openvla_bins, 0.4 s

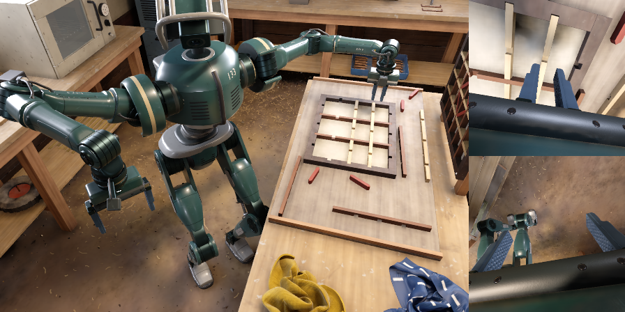R -253 141 830, 5 75 66, -85 38 -36, 110. L 589 -241 1448, 5 74 67, 95 18 -27, 22. Base. Camera 1715, -5 -74 -67

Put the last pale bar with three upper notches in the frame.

128 128 128 128 128 128 255 138 140 116 128 128 128 73 128 128 128
